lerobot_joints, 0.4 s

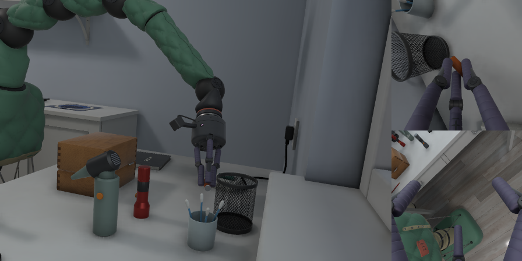R joints 7 4 25 111 52 43 54, 469 -68 303, 21 77 -60, 97 -25 3, 102. L joints 89 44 11 60 54 46 39, 183 858 63, 59 19 -79, -12 -94 -31, 17. Torso joints 209. Camera 868 993 289, -96 -24 -17, -26 96 9
{"right_j1.pos": 7.0, "right_j2.pos": 3.7, "right_j3.pos": 25.1, "right_j4.pos": 111.1, "right_j5.pos": 52.1, "right_j6.pos": 42.9, "right_j7.pos": 53.9, "right_grip.pos": 100, "left_j1.pos": 89.2, "left_j2.pos": 43.6, "left_j3.pos": 11.2, "left_j4.pos": 60.2, "left_j5.pos": 54.1, "left_j6.pos": 45.8, "left_j7.pos": 38.7, "left_grip.pos": 16, "t1.pos": 209.5}

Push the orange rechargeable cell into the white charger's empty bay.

{"right_j1.pos": 6.9, "right_j2.pos": 3.7, "right_j3.pos": 25.1, "right_j4.pos": 111.1, "right_j5.pos": 52.1, "right_j6.pos": 42.9, "right_j7.pos": 53.9, "right_grip.pos": 100, "left_j1.pos": 90.9, "left_j2.pos": 30.5, "left_j3.pos": 16.5, "left_j4.pos": 73.3, "left_j5.pos": 64.6, "left_j6.pos": 32.6, "left_j7.pos": 42.9, "left_grip.pos": 0, "t1.pos": 209.5}
